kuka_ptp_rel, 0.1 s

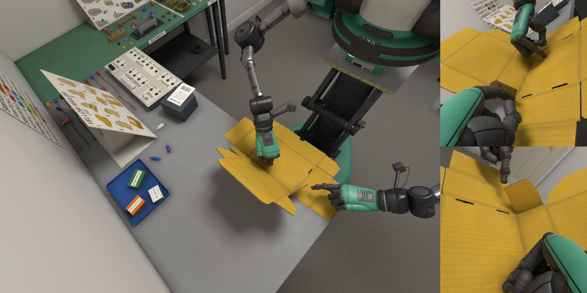R joints 51 39 -64 100 59 -53 -5, 485 -37 815, 1 1 -100, 54 84 2, 0, tips 21 44 80, 18 44 123, 6 44 74, -10 40 66, -22 39 60. L joints 7 52 -16 103 98 -44 -61, 465 201 821, 22 -32 -92, -48 78 -39, 0, tips 33 -78 94, 29 -111 121, 5 -41 64, -10 -38 59, -22 -38 54. Torso joints 266. Base. Camera 802 144 1559, -26 -42 -87, -72 69 -12

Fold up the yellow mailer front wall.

R: PTP_REL {A1 0.02, A2 -0.04, A3 0.01, A4 -0.14, A5 0.10, A6 0.03, A7 -0.12}
L: PTP_REL {A1 -6.95, A2 -0.91, A3 5.41, A4 1.19, A5 4.74, A6 -0.10, A7 -5.94}
